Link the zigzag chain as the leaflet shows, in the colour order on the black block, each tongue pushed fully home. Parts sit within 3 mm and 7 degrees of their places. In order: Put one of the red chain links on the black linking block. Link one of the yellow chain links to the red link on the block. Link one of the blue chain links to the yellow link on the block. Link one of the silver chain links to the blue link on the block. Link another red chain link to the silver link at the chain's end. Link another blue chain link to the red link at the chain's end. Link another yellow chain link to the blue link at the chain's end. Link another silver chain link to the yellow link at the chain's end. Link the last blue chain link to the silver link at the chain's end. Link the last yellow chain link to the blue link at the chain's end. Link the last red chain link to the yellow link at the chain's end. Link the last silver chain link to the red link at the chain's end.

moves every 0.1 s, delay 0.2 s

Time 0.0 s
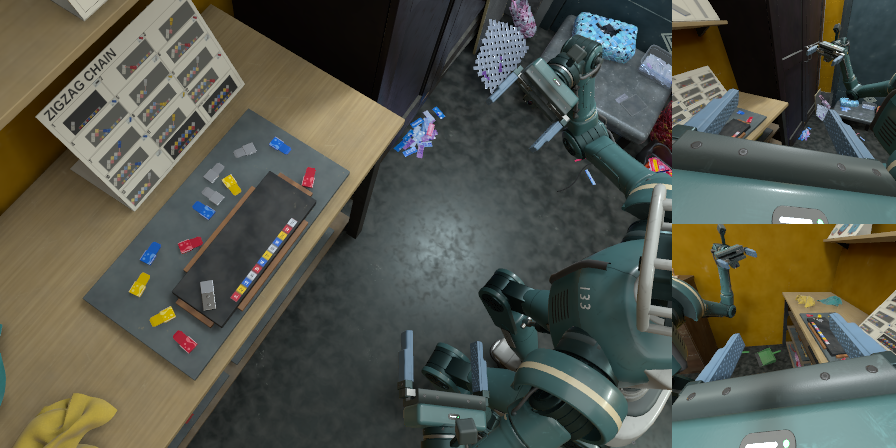C568 R594728390431507428429472565110e665791424 L553718291506508600595532492110e555788229

hold
R500498500 L500498500
R500492500e500492500 L500492500e500492500
R500484500e500484500 L500484500e500484501
R500477500e500477500 L500477500e500477500
R500473500e498474502 L500473500e499473498
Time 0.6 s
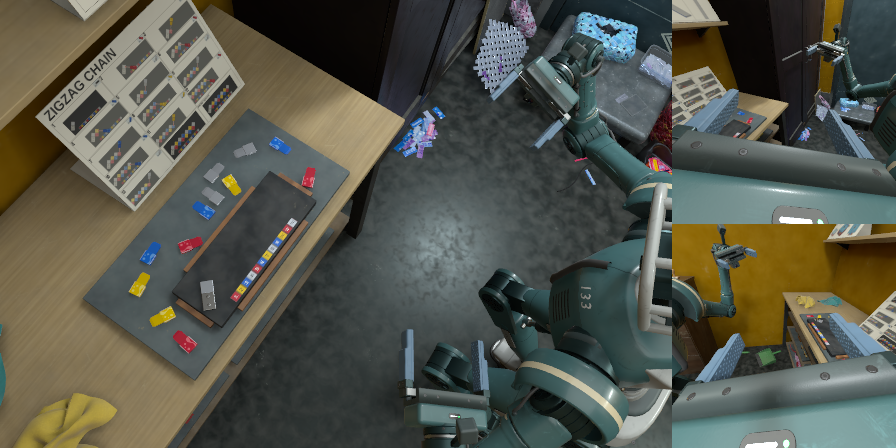C568 R594725390431507428429472565110e665790424 L553715291506508600595532492110e554787229

R500473500e498474502 L500474500e499474497
R500478500e500478501 L500478500e500478499
R500481500e501480499 L500480500e500480501
R500479500e500479500 L500478500e500479501
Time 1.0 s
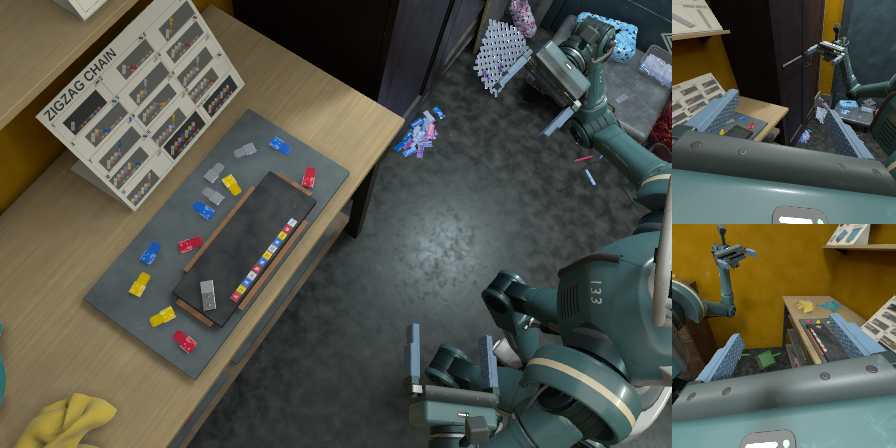C568 R594715390431507428429472565110e664779425 L553705291506508600594532492110e554776228

R500479500e500479500 L500479500e500479500
R500480500e500480500 L500480500e500480500
R500482500e501482499 L500482500e501482501
R500486500e502485497 L500486500e502486504
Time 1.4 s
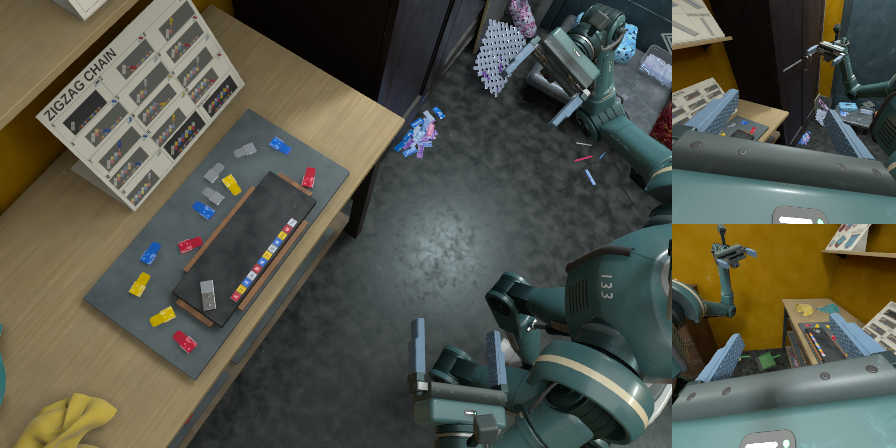C568 R594706390431507428429472565110e665771425 L553696291506508600595532492110e554767228

R500493500 L500493500
hold
hold
hold
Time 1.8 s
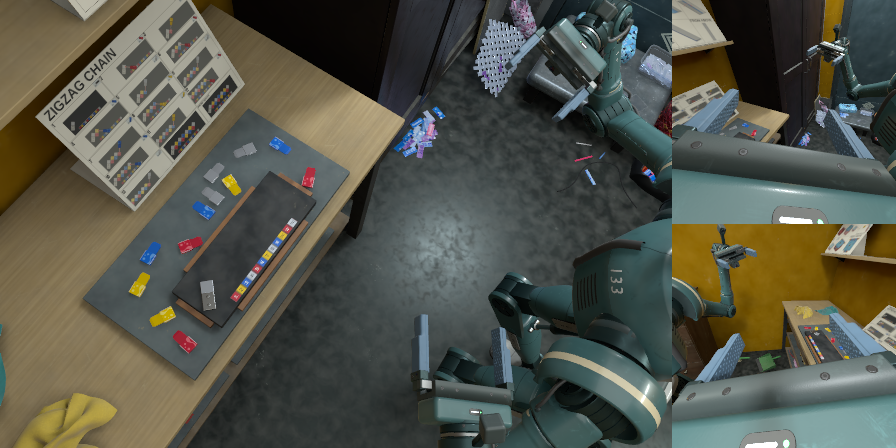C568 R594701390431507428429472565110e665765424 L553691291506507600594532492110e555761229

hold
hold
B502502500
B507506501
B512511502
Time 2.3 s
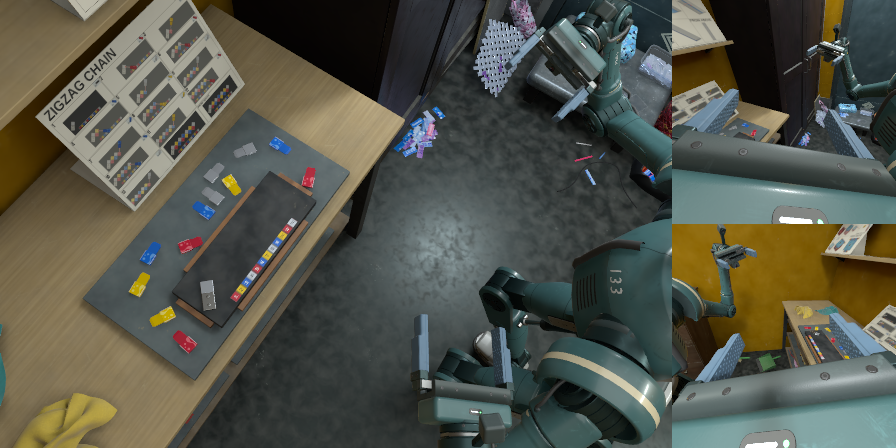C568 R594701390431507428429472565110e665765424 L553691291506508600595532492110e554761229

B517516503
B522520503
B527524503
B531527504
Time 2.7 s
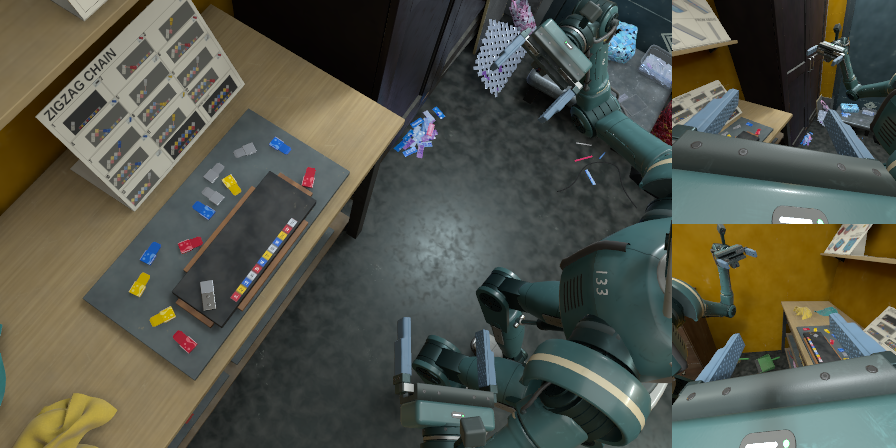C568 R586701389432507427429472565110e659765424 L545691290505508600595532493110e549761228

B534531505
B537534505
B539536505
B541537506
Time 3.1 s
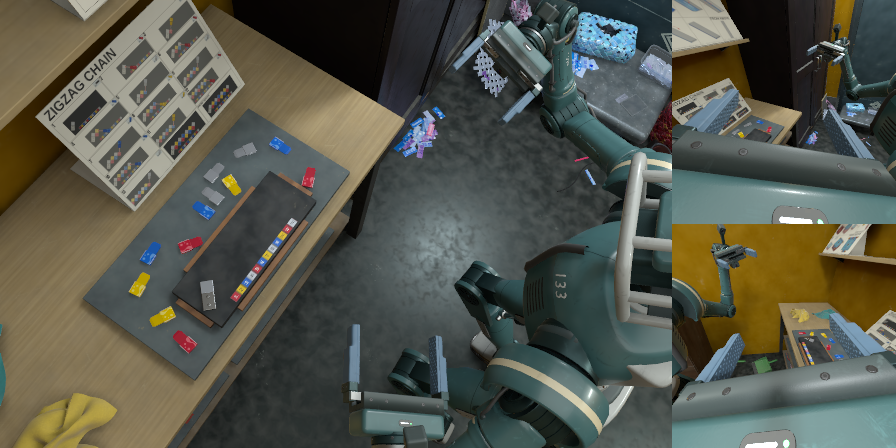C568 R567701387432507427428472564110e641765422 L528691288504508600595532494110e533761226

B542538506
B543539506
B543539506
B542539506
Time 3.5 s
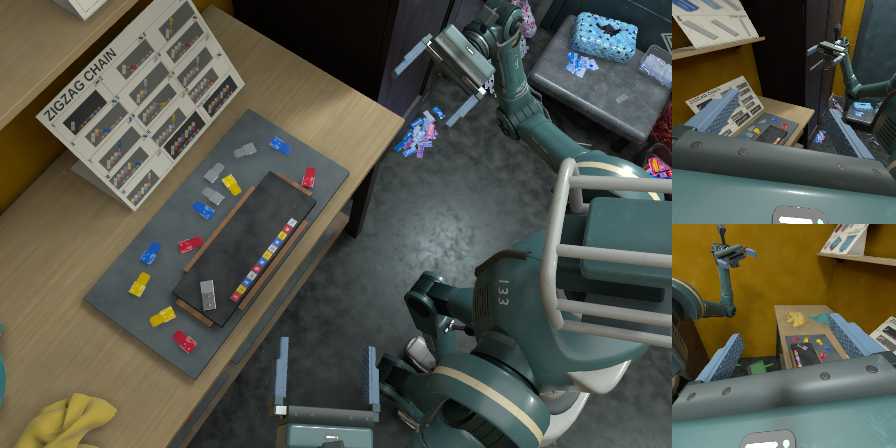C568 R543701384434507426427472562110e616765420 L505691284502508600595532495110e511761222

B541537506
B539535505
B536533505
B533530504
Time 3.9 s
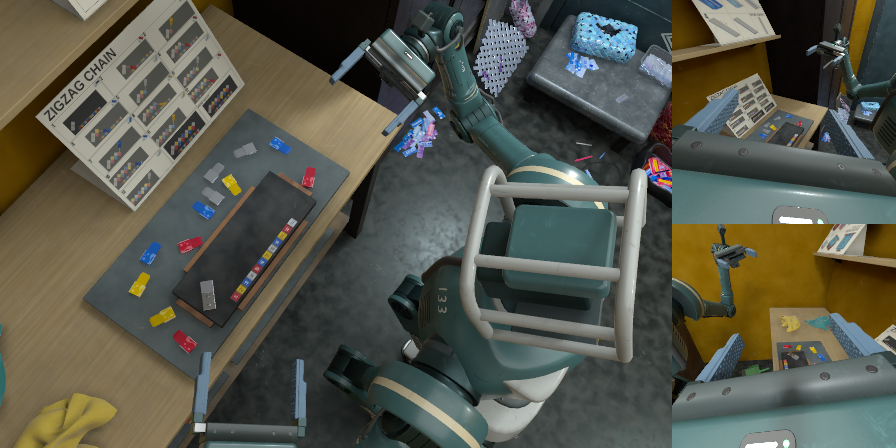C568 R517701380435507424426472561110e589765418 L481691279501508600595532497110e489761217

B529527504
B525523504
B521519503
B516514502
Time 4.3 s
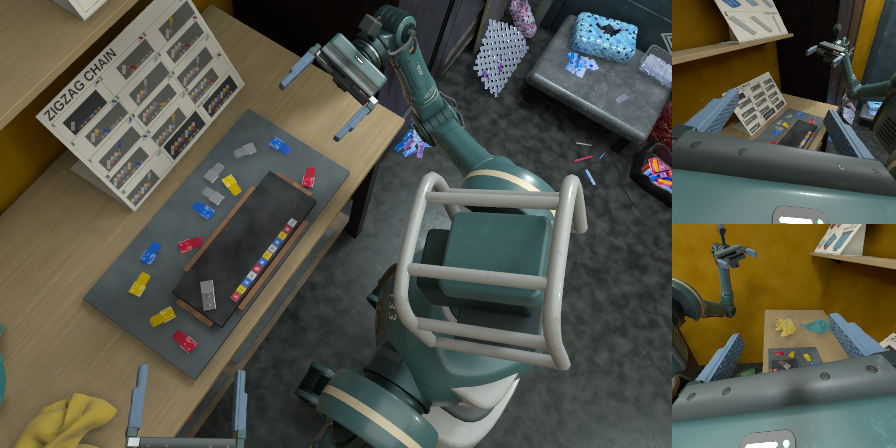C568 R500701377436507424425472560110e569765416 L465691276500508600595532498110e471761214

B511509501
B506505501
hold
hold
